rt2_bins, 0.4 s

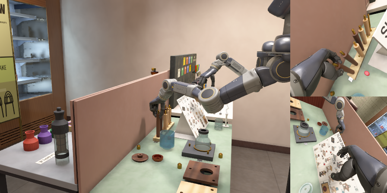R 419 -297 300, 0 0 -100, 76 65 0, 65, tips 15 7 124, 24 87 126, 6 87 125, -10 40 66, -21 39 60. L 665 -19 157, 0 0 -100, -83 56 0, 17, tips 16 -32 124, 23 -65 125, 6 -64 125, -10 -40 65, -21 -39 59. Base. Camera 263 1254 559, 35 -91 -21, -93 -36 1

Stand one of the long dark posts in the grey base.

0 128 128 128 128 128 128 83 128 128 128 128 128 128 128 128 128 128 128 128 128 128 128 128 128 148 128 128 128 252 128 129 129 128 129 128 128 129 128 128 128 126 129 127 126 128 128 128
